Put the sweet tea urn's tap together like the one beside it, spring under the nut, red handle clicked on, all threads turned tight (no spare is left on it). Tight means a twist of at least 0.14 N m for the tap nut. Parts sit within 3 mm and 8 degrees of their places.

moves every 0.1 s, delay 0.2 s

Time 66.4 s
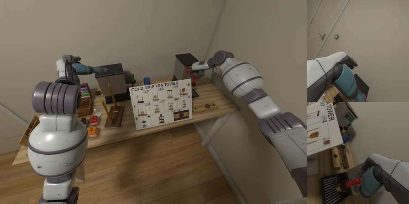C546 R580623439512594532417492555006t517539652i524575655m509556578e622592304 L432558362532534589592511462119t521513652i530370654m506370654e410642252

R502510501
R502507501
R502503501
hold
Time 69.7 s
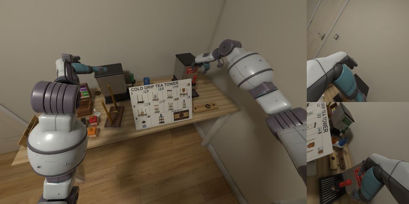C547 R584606435513594531417493555034t521520653i522595654m509554590e630584301 L432557362532534589592511462119t521513652i530370654m506370654e409642251

R527468474
R523474478
R516482485
R508490492
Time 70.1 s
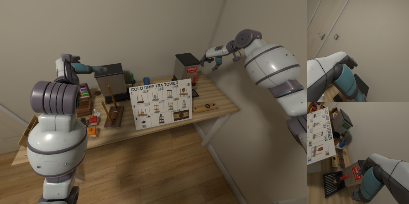C547 R595592424513594532417493555034t522520653i522595654m509554593e640579293 L432557362532534589592511462119t521513652i530370654m506370654e409642252

R503497497
hold
hold
hold
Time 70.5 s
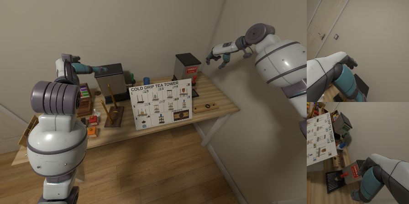C547 R598588421513594531417493555034t522520653i522595654m509554593e642578292 L432557362532534589592511462119t521513652i530370654m506370654e409642252

hold
hold
hold
hold
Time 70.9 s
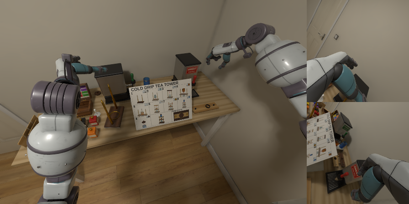C547 R598588421513594531417493555034t522520653i522595654m509554593e642578292 L432557362532534589592511462119t521513652i530370654m506370654e409641252

hold
hold
hold
hold
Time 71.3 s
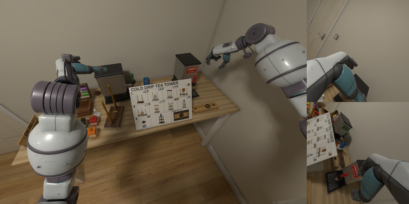C547 R598588421513594531417493555034t522520653i522595654m509554593e642578292 L432557362532534589592511462119t521513652i530370654m506370654e409641252

done
